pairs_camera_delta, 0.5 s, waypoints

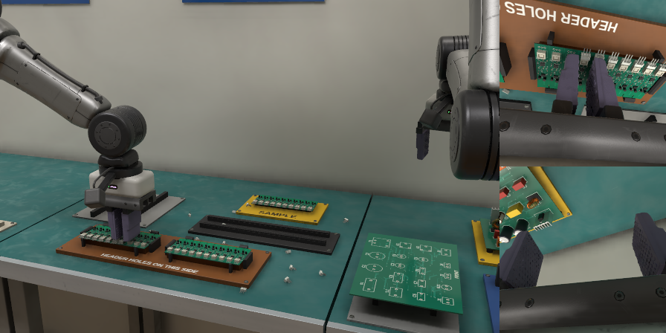R 364 -22 899, 7 92 38, -83 -16 53, 94. L -211 108 853, 0 96 29, -94 -10 32, 12. Base. Camera 1186, 0 -96 -28

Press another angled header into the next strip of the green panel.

R: position x=+0 y=+0 z=+0 rotation rx=+0.1 ry=-0.1 rz=+0.1 | L: position x=-8 y=+6 z=+3
